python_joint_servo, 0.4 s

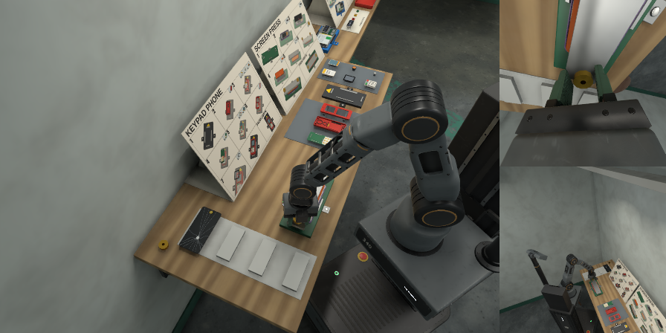R joints 39 19 132 0 29 -102, 316 -211 54, 0 0 -100, -89 46 0, 38. Torso joints 513. Base. Camera 701 209 1035, -29 -54 -79, -86 50 -2
arm.servo_j([0.688, 0.330, 2.299, -0.003, 0.513, -1.774])
arm.gripper.move(0.038)
torso.move(0.513)
base.move(0.000, 0.000, 0.000)

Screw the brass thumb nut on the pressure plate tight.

arm.servo_j([0.689, 0.328, 2.298, 0.000, 0.517, -2.511])
arm.gripper.move(0.020)
